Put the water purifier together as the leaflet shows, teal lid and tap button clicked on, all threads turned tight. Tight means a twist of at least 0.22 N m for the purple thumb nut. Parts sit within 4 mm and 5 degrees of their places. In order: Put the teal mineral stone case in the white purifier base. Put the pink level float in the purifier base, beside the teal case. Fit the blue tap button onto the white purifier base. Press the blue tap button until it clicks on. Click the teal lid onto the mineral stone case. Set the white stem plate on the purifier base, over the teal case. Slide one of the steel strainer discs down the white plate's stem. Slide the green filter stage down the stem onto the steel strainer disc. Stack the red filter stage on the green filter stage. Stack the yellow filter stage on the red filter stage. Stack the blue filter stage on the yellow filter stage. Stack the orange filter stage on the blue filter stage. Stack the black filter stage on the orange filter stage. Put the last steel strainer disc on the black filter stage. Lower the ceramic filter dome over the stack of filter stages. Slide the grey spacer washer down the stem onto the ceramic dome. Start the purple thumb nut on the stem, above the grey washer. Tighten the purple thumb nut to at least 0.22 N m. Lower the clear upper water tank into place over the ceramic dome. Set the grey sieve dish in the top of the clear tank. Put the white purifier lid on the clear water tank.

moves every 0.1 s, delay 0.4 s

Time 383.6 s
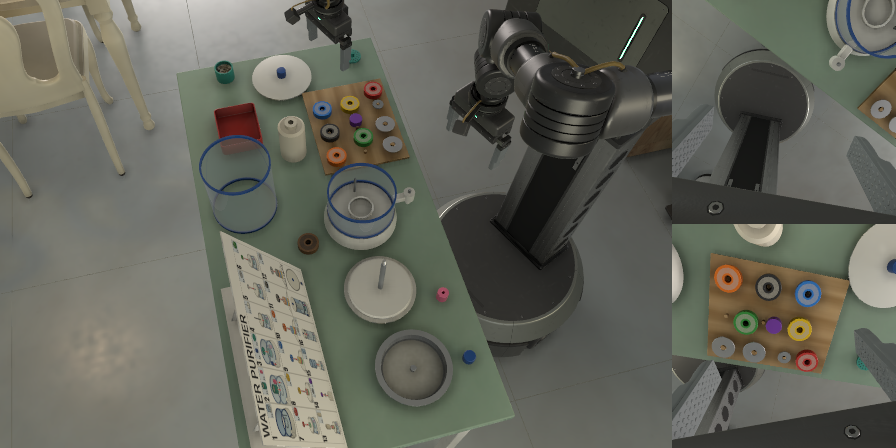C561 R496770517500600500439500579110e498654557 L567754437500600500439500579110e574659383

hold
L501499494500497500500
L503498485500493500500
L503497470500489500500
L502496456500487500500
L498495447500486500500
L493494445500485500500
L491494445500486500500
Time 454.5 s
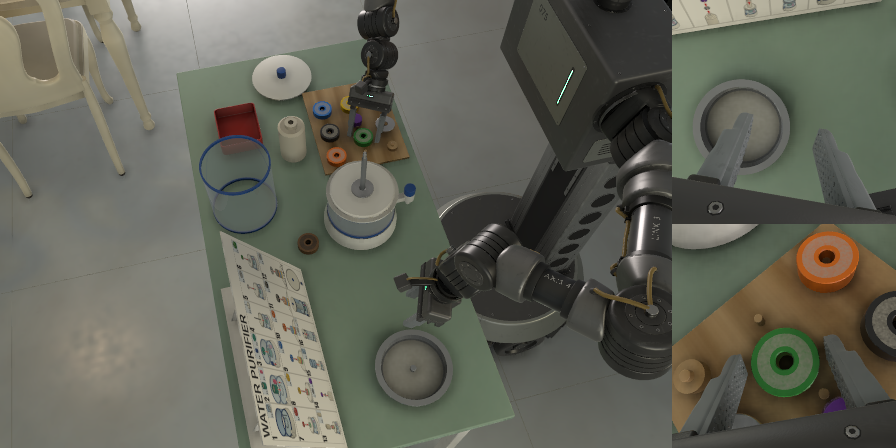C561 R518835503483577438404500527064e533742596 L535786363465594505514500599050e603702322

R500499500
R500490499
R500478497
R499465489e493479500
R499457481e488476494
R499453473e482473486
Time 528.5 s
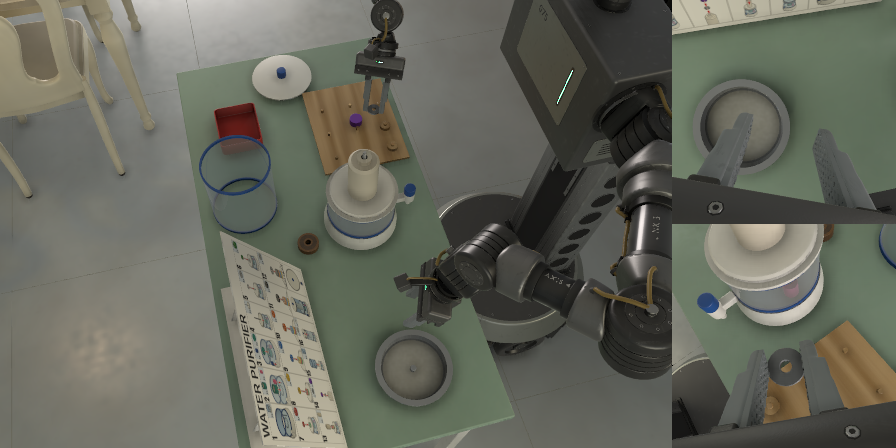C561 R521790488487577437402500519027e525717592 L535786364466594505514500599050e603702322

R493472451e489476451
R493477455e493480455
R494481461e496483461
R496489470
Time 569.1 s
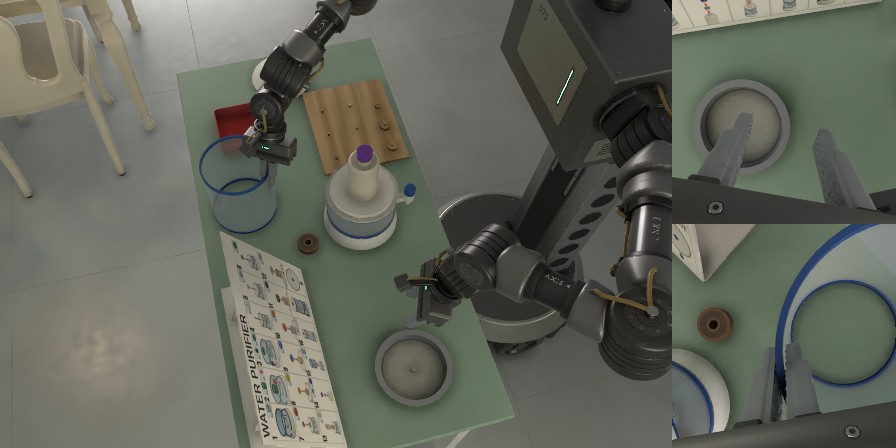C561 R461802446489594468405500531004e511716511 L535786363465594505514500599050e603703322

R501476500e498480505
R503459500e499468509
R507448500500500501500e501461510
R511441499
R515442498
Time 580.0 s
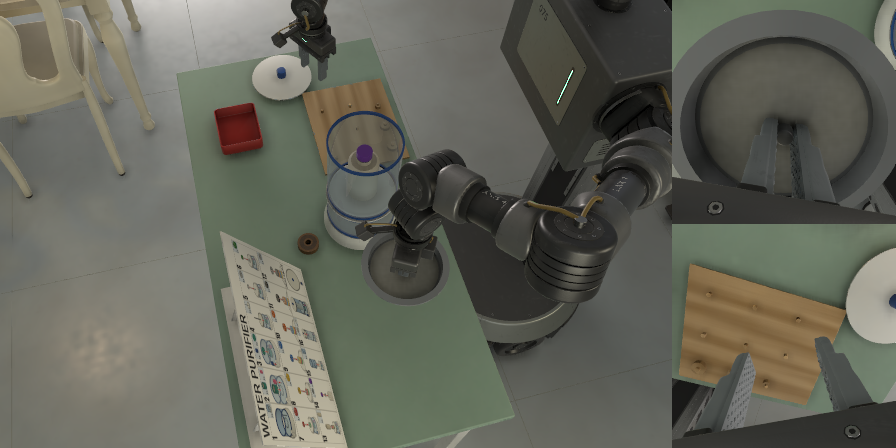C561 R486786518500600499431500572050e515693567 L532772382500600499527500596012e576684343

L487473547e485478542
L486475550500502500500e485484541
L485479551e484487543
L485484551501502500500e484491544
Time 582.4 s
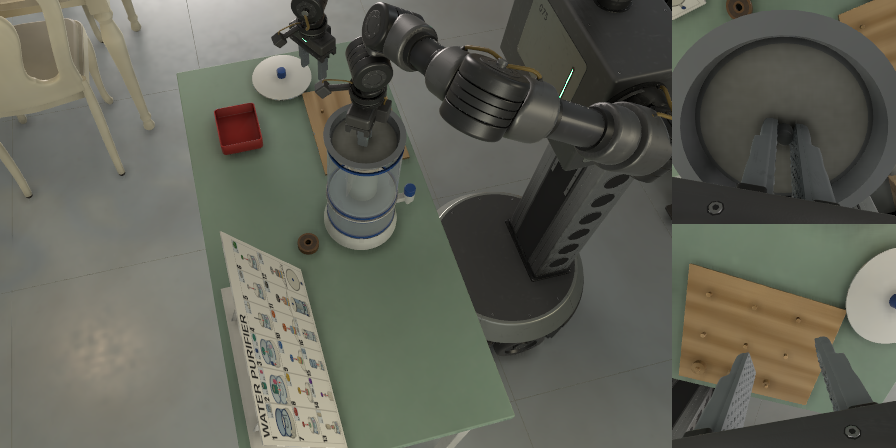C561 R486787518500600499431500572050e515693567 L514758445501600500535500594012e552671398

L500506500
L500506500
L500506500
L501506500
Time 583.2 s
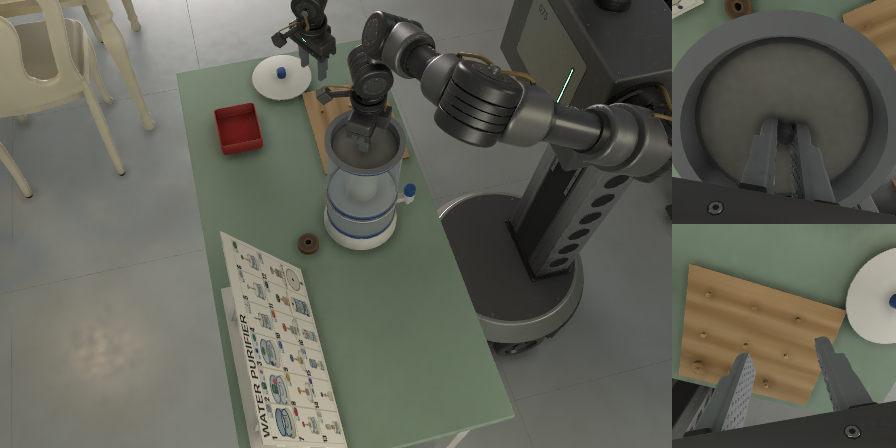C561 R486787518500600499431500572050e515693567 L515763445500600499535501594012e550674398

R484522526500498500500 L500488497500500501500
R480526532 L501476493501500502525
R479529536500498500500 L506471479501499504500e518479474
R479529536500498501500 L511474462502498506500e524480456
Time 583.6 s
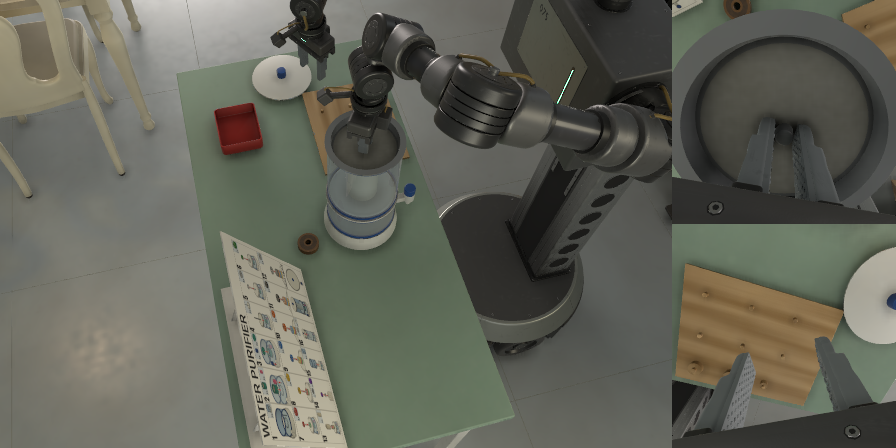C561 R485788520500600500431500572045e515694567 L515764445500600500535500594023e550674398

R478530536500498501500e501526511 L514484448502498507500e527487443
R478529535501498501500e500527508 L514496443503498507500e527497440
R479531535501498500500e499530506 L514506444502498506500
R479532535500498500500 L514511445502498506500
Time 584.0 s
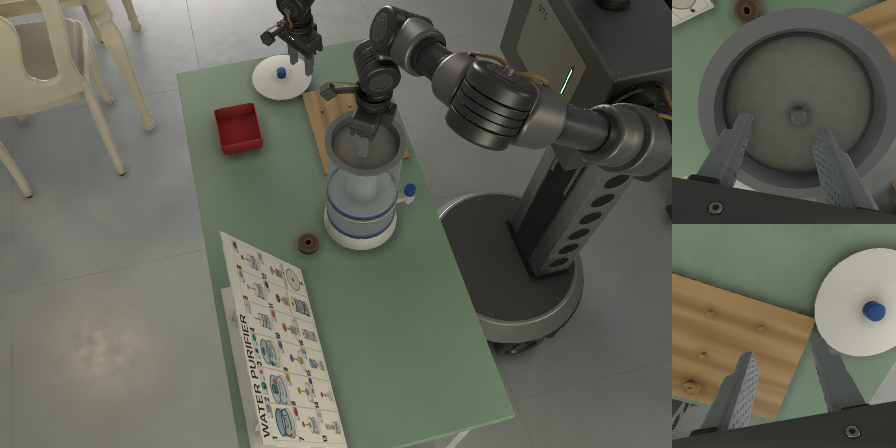C561 R477799533500600500429500570044e515700571 L516755440496600501534501594050e554669393

R481530532500498501500 L514515446502498506500
R484525527500498501500 L514519447502498506500
R487520519500498501500 L514523448502498506500
R491517514 L514527449502498506500e534526455
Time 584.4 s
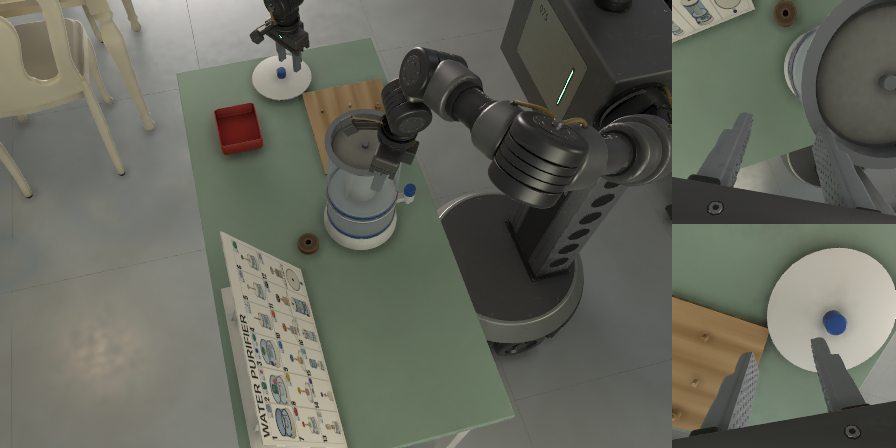C561 R468811547500600500427500568044e515711574 L522754417486599504531501595050e565667369

R495510508 L512531453501498506500e533528460
L511534458501498505500e530532465
R500500500500499500500 L509538466501499505500e525534471
L507538473501499504500e520532477
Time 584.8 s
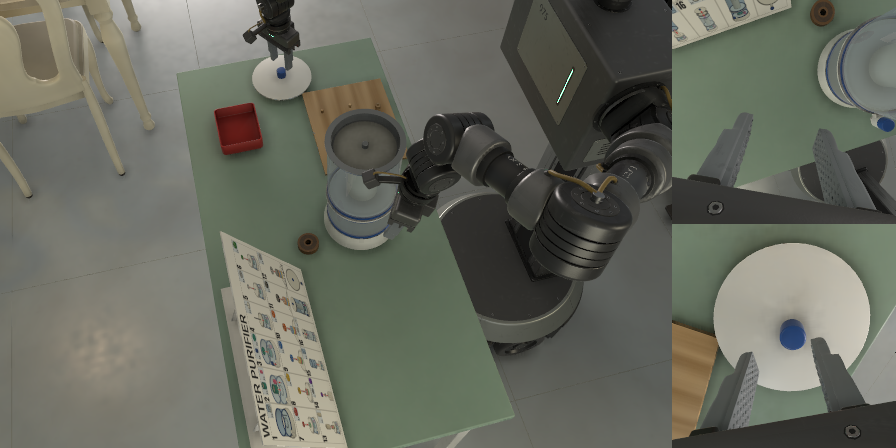C561 R462822558500600500425500566044e515720572 L527762395477597507529500596050e577675347

L504534483501499503500e512527485
L502527491501499502500e506520491
L500515497
L500505500
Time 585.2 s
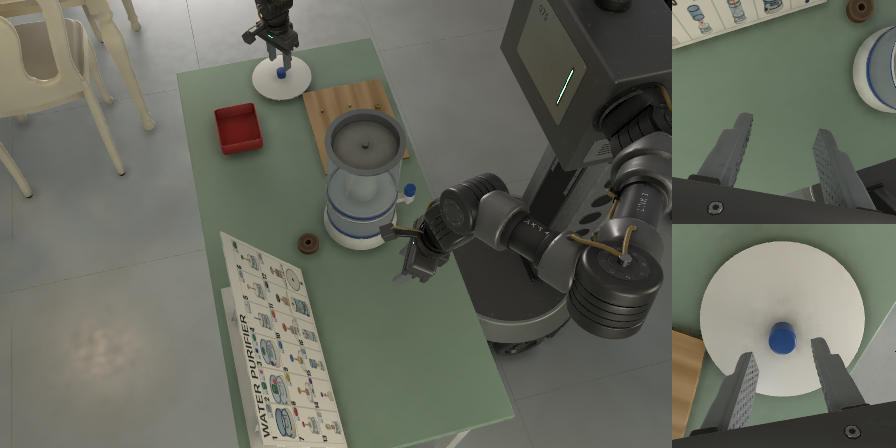C561 R461823559500600500425500566044e514723571 L531775381470595508527500596050e590688332

L500500501500500501500
hold
hold
R500508500
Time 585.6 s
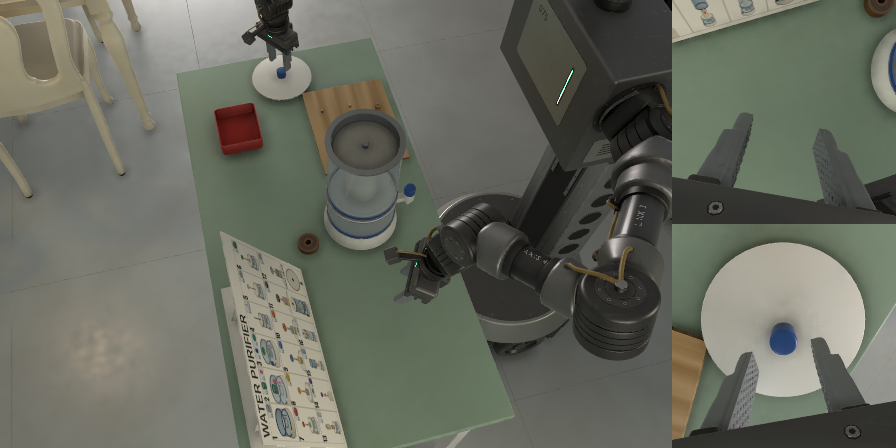C561 R461823559500600500424500565044e514722571 L532786376467594509526500597050e593697328

R501517500 L500500500
R501522500 L500500500
R500520500
R500516500
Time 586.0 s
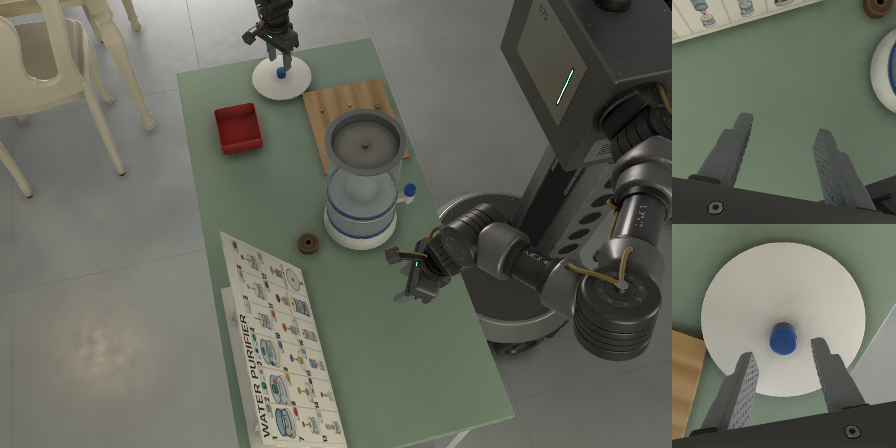C561 R461823559500600500424500565044e514722571 L532786376467594509526500597050e593697327

R500511500
R500506500
hold
R500500500
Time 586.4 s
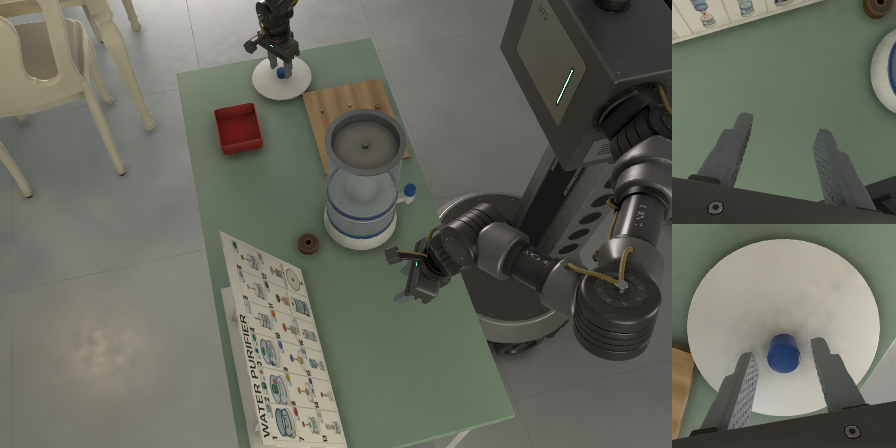C561 R462832559500600500424500565044e514728569 L532786376467594509526500597050e593697327

R500499500500500500469
hold
hold
hold
hold
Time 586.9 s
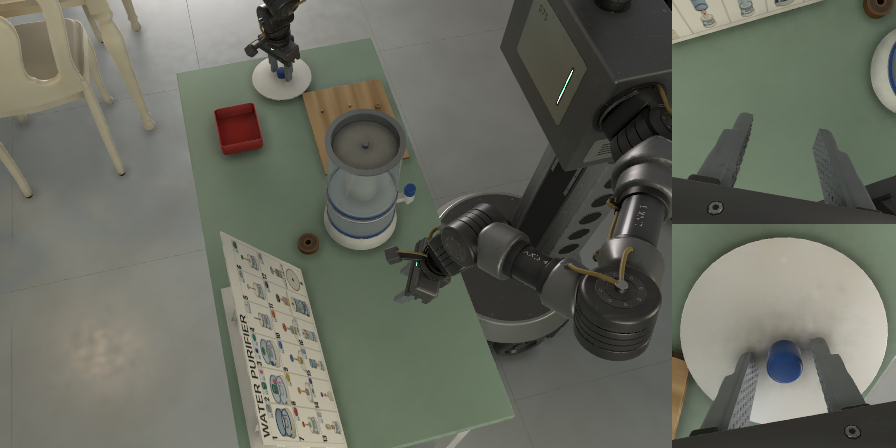C561 R462834559500600500424500565044e514731568 L532786376467594509526500597050e593697327

hold
R500498500
R500490500
R501478499
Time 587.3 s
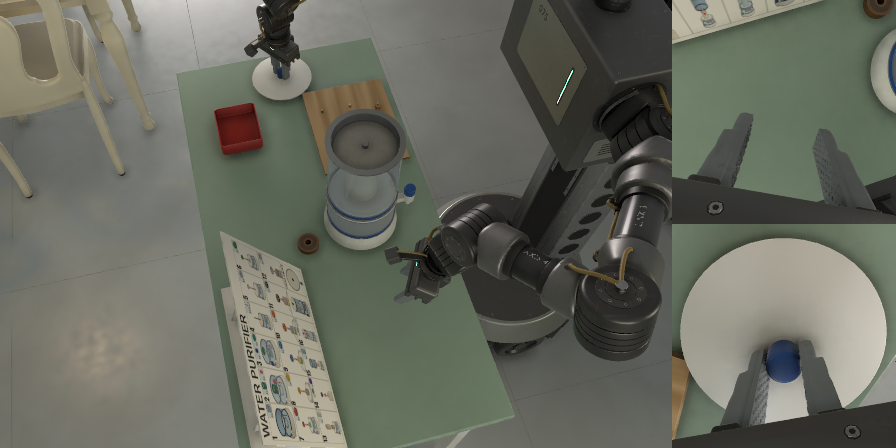C561 R462834559500600500424500565025e514730568 L532786376467594509526500597050e593697327

R503463494
R505451488
R508446483
R511447477
R513449472
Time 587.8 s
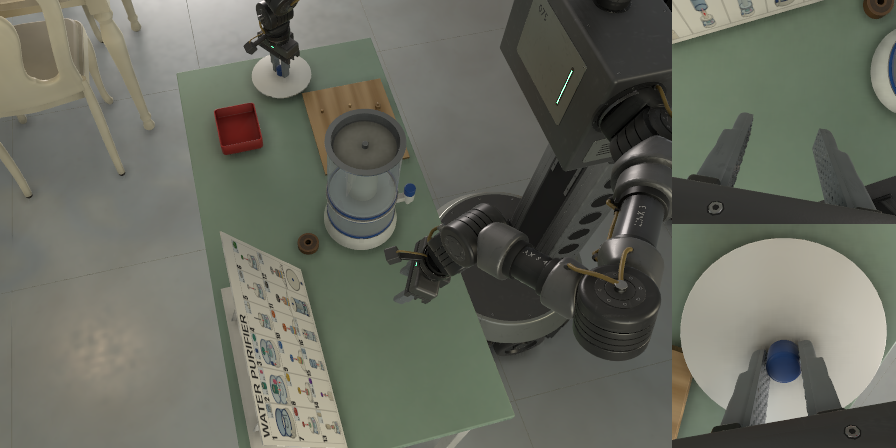C561 R462830559500600500424500565025e514727569 L532786376467594509526500597050e593697327

R515452469e502467499
R516455466
R517457464
R518458461e500469487
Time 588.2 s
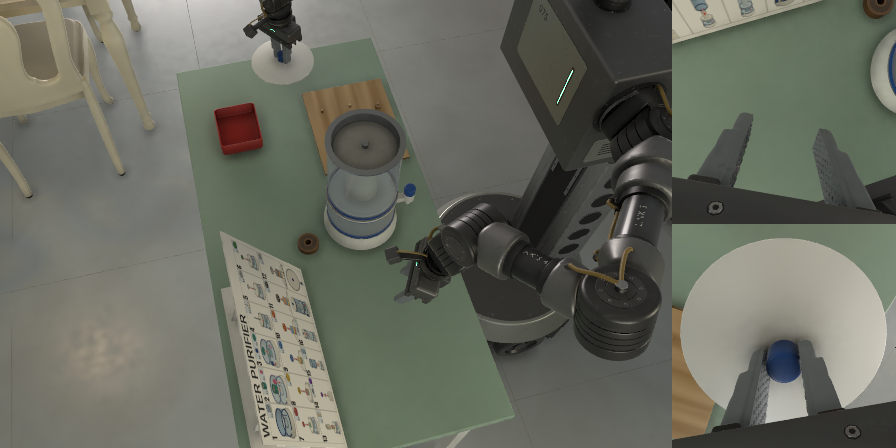C561 R465810552499600500424499565025e516714575 L532786376467594509526500597050e593697327

R519460460e500467483
R519462459e501464479
R520464458e501469477
R520465456e502467473
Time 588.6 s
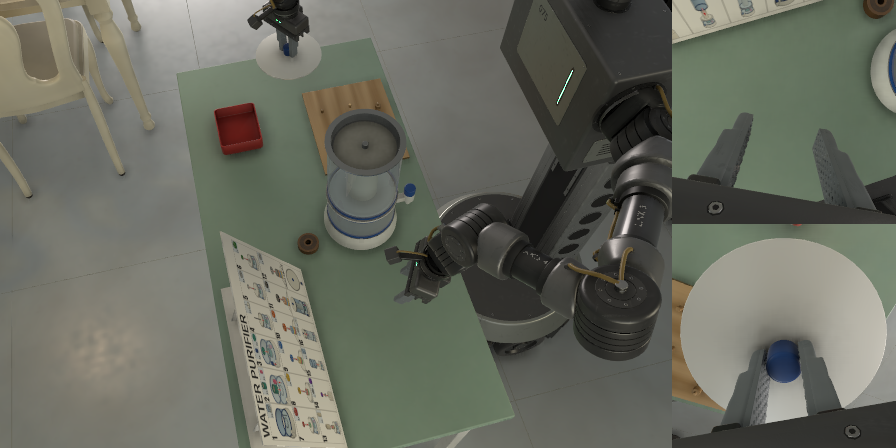C561 R471791539499600500424499565025e517702574 L532786376467594509526500597050e593697327

R521467456e503468471
R521468455
R521470454e504474468
R521471454500500500500e506473465
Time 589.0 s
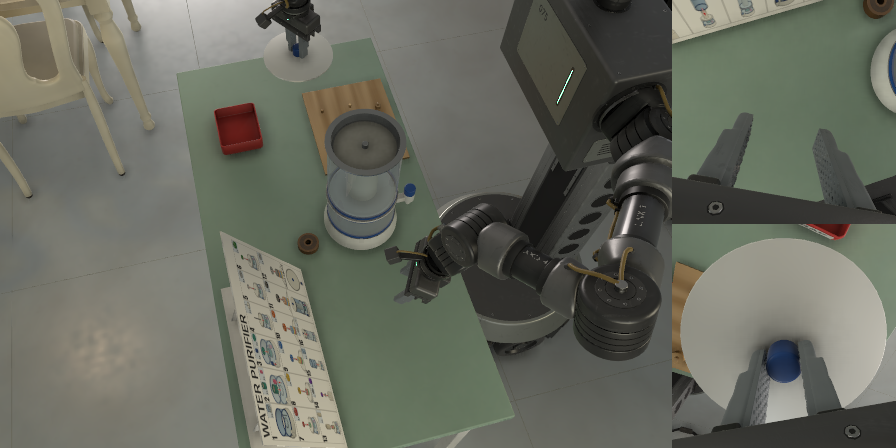C561 R478776523499600500424499565025e517688567 L532786376467594509526500597050e593697327

R522473454e507476464
R523474452e506481464
R523475451e507483462
R522477451e512479459
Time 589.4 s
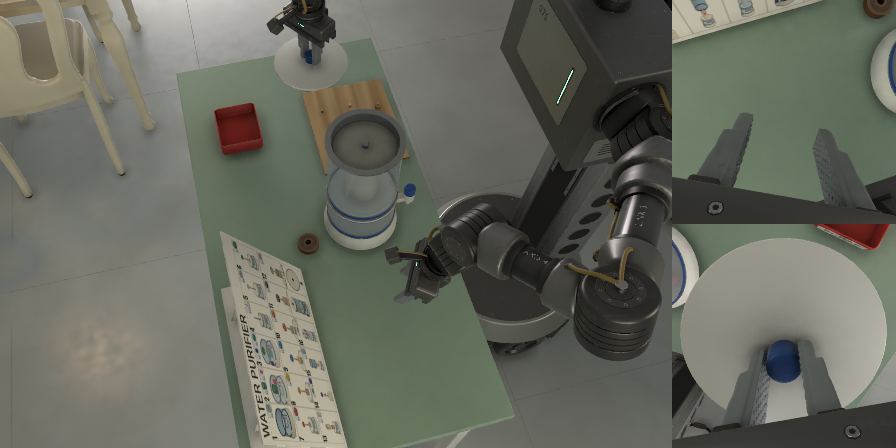C561 R487763504500600500424500566025e518677555 L532786376467594509526500597050e593697327

R523480451e514481458
R524483449e513486457
R524486448e512492456
R523492449e511497456
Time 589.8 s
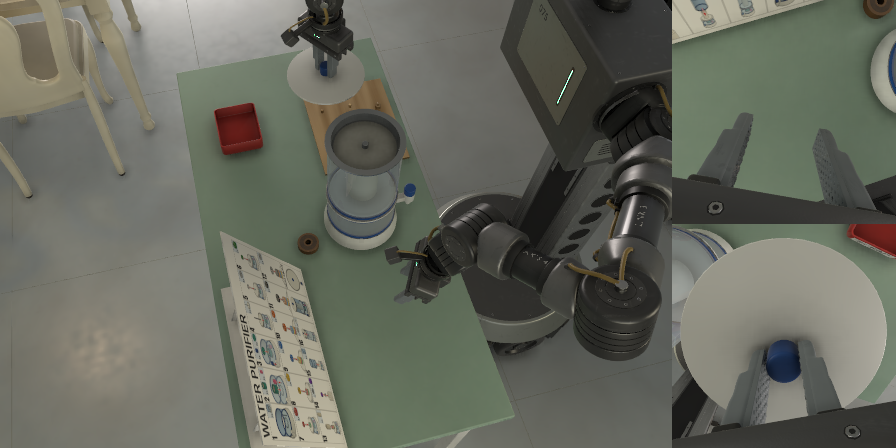C561 R495752485500600501424499566025e521668540 L532786376467594509526500597050e593697327

R523498451e510502457
R520508458e507508462
R515516467e503512470
R509520481
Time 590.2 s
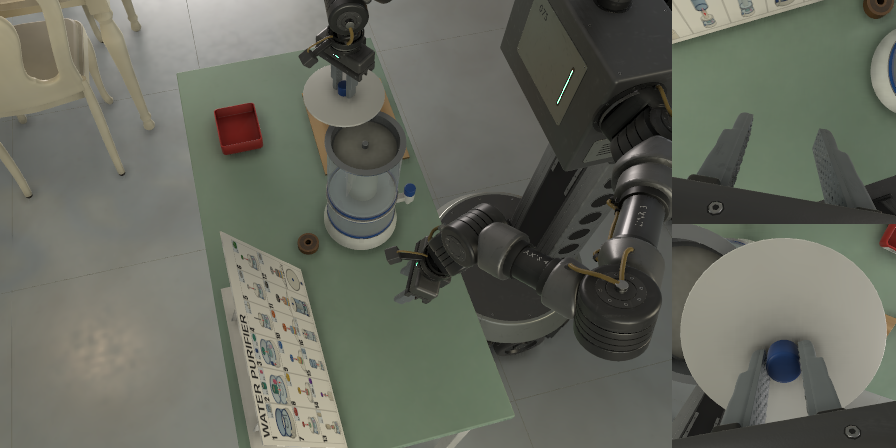C561 R505745464500600501425499566025e526662522 L532786376467594509526500597050e593697327

R504518492
R501512499
R500504500
hold
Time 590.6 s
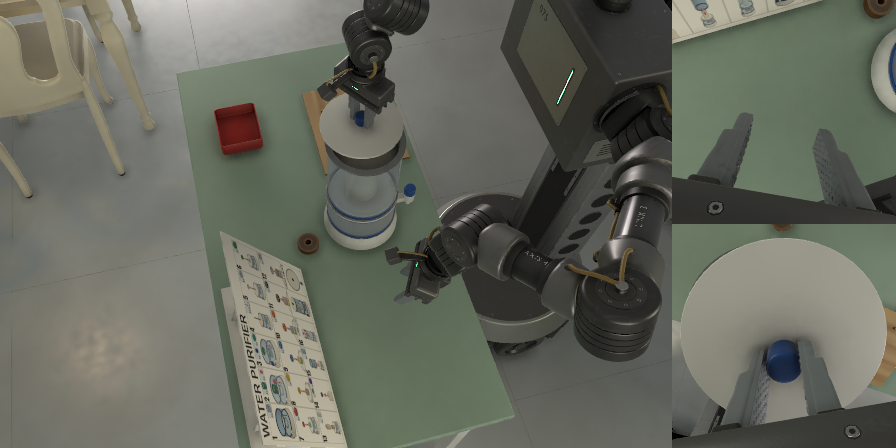C561 R513748447500600501424499566025e529664506 L532786376467594509526500597050e593697327

hold
hold
R500500501
R501502502
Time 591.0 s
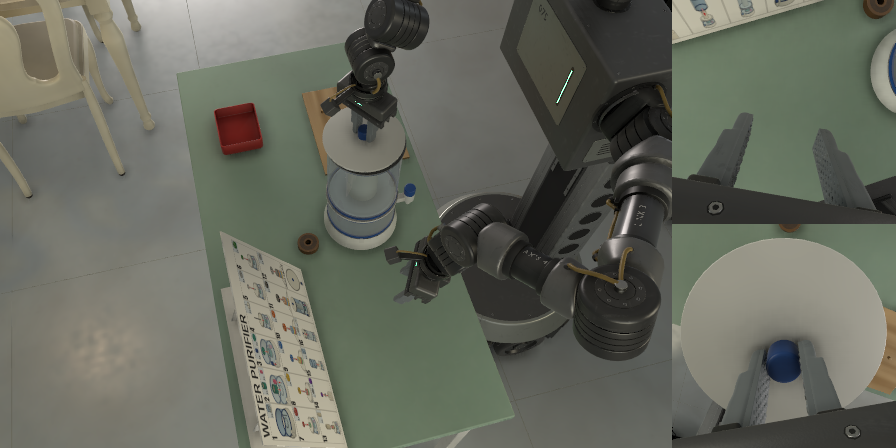C561 R514753444500600500424500566025e528668504 L532786376467594509526500597050e593697327

R502503503
R502504503
R502505502
R501506501
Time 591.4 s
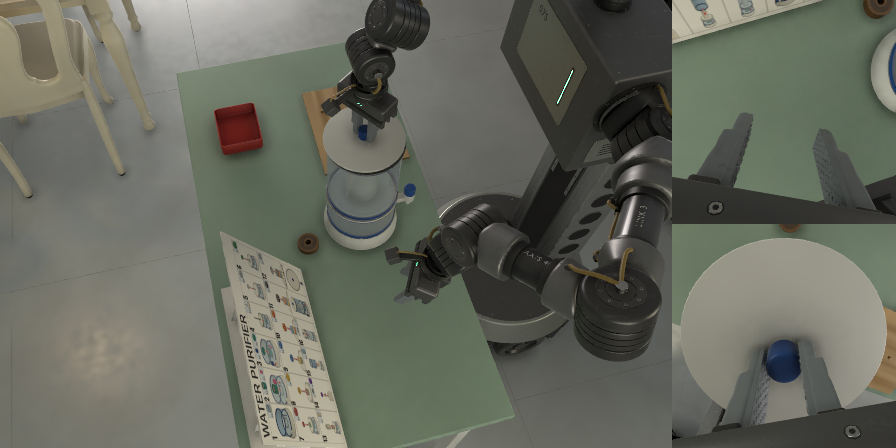C561 R514753444500600500424499565025e528667504 L532786376467594509526500597050e593697327

R500505500
hold
hold
R501500500
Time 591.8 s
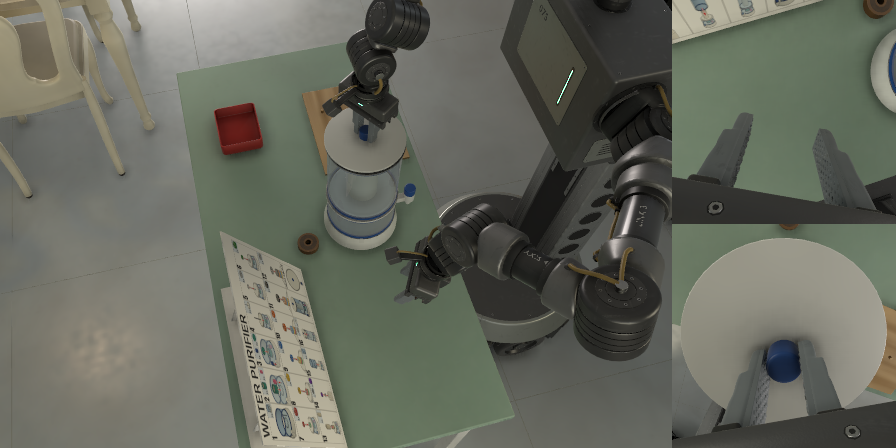C561 R515755445500600500424499566025e527668505 L532786376467594509526500597050e593697327

hold
hold
R500500500500500499513
hold
hold
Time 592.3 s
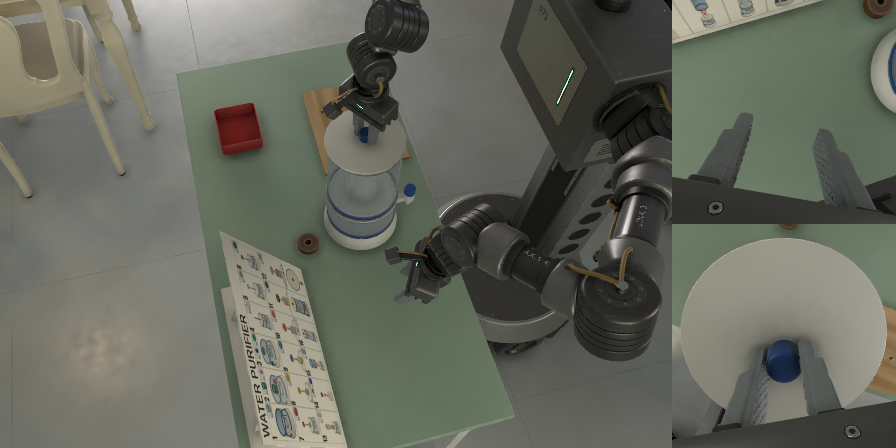C561 R515756445500600500424499566025e527669504 L532786376467594509526500597050e593697327

hold
hold
hold
R500494502
R499484504
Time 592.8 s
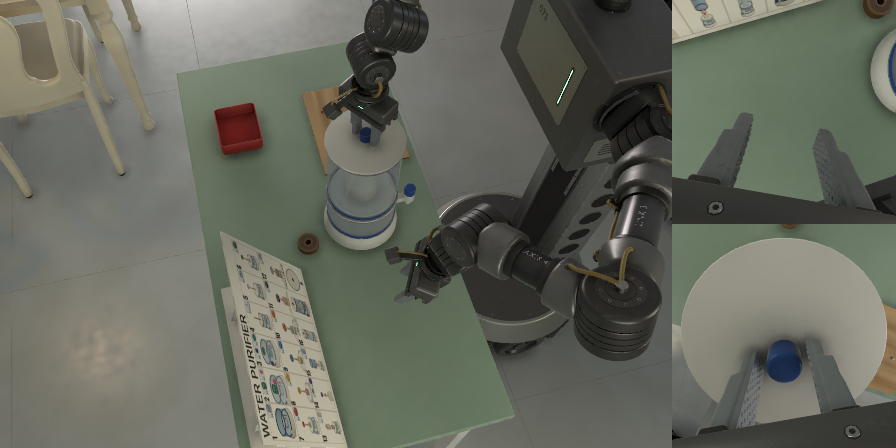C561 R515756445500600501424500566038e526669504 L532786376467594509526500597050e593697327

R498476513500500500540
R497474527499500500540
R495477541500500500540e500481541
R493483549500500500540e499484547
R493489551500500500540e498489548
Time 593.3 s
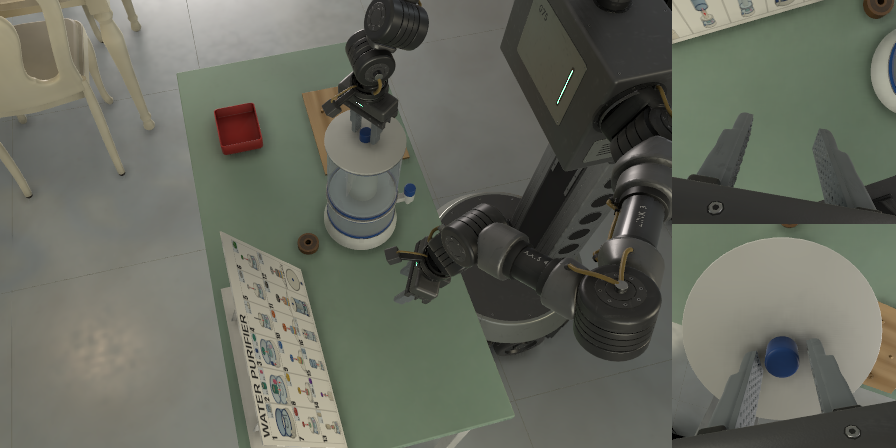C561 R515753446501600501424500565038e527668505 L532786376467594509526500597050e593697327

R494493551500500500540e497494548
R494496547501500500531e499496544
R494499543e500499540
R495501536e500501533
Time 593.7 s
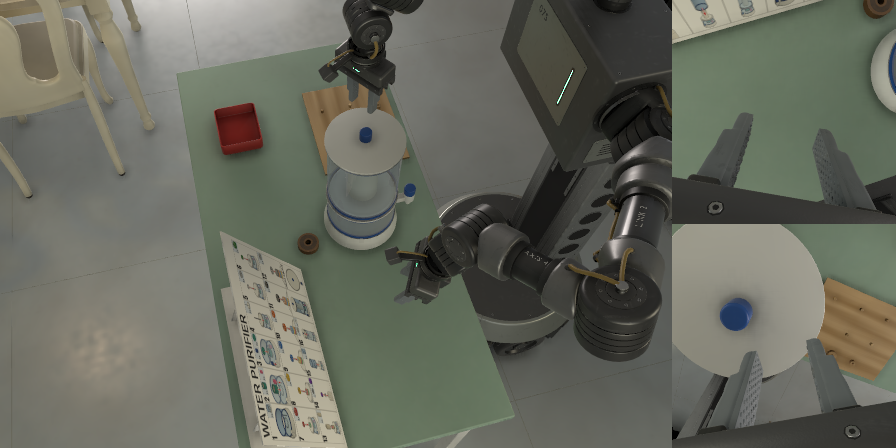C561 R513744460500600500424500565038e527661520 L532786376467594509526500597050e593697327

R497504528e500502526
R498504518
R499503508
hold
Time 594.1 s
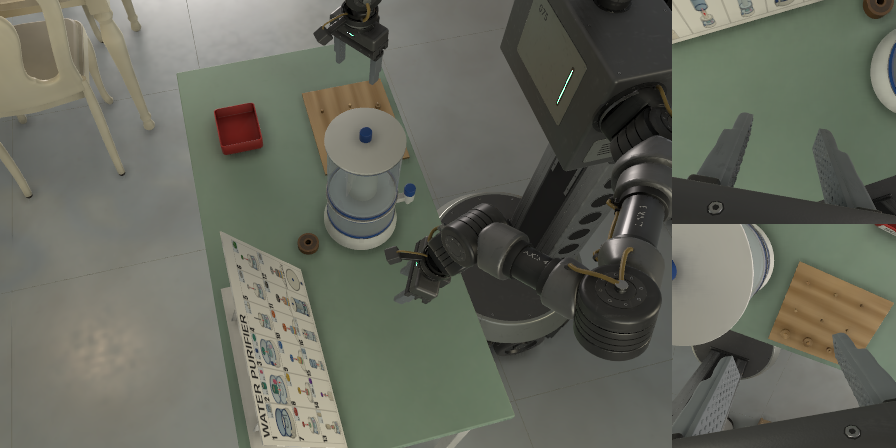C561 R510742479500600500424500565080e527659539 L532786376467594509526500597050e593697327

R500500500
hold
hold
hold
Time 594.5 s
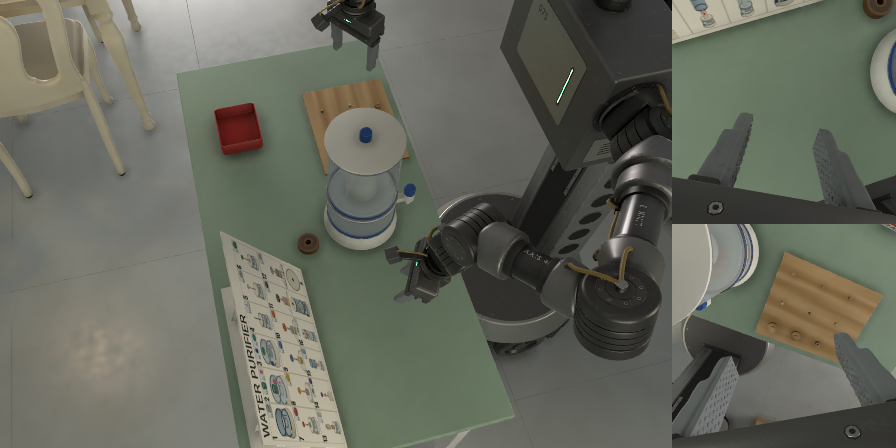C561 R509744488500600500424500565080e527660546 L532786376467594509526500597050e593697327

hold
hold
hold
hold
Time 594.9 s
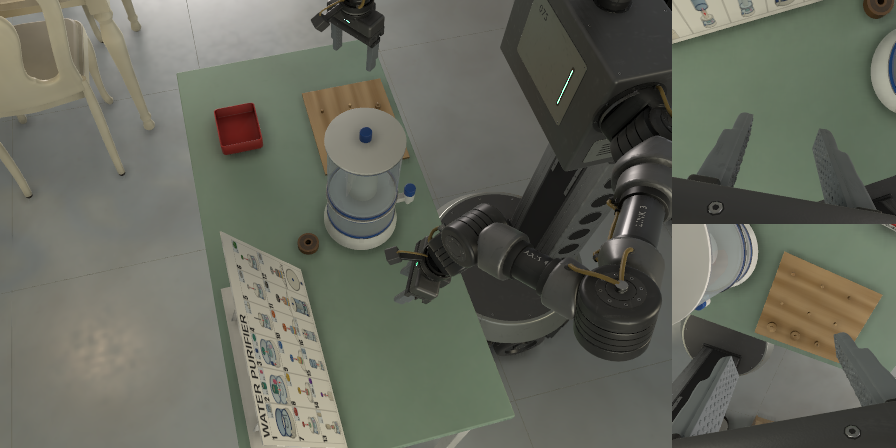C561 R509744488500600500424500565080e526660546 L532786376467594509526500597050e593697327

hold
hold
hold
hold
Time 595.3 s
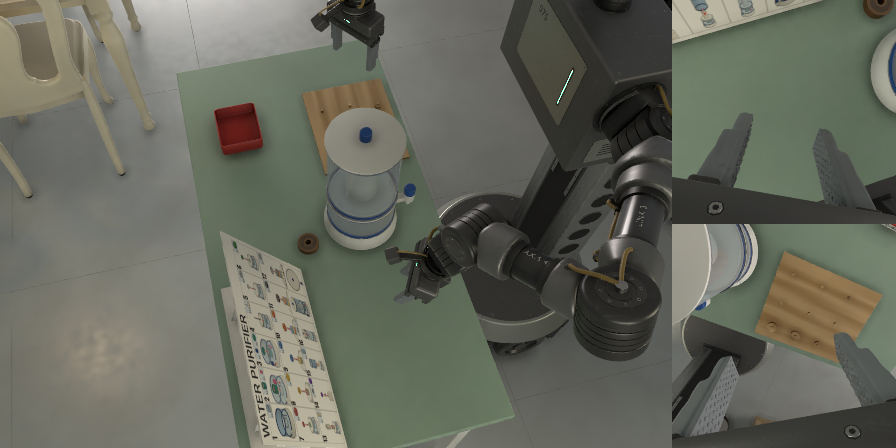C561 R509744488500600501424500565080e527660546 L532786376467594509526500597050e593697327

hold
hold
hold
hold
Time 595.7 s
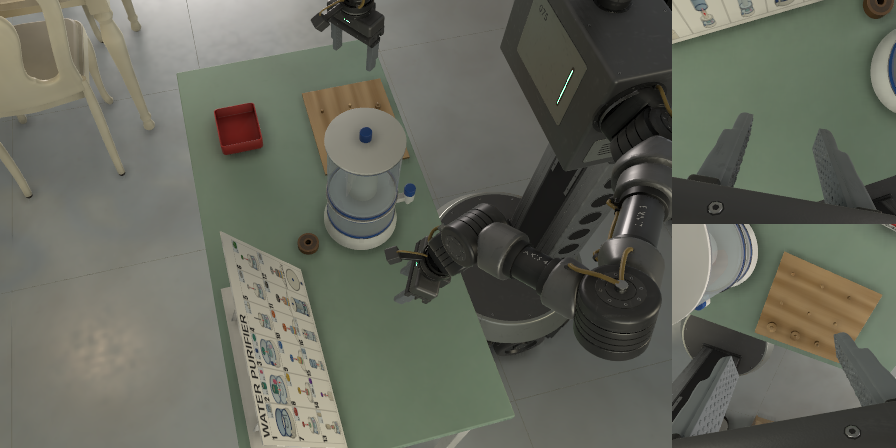C561 R509744488500600500424500565080e527660546 L532786376467594509526500597050e593697327

done
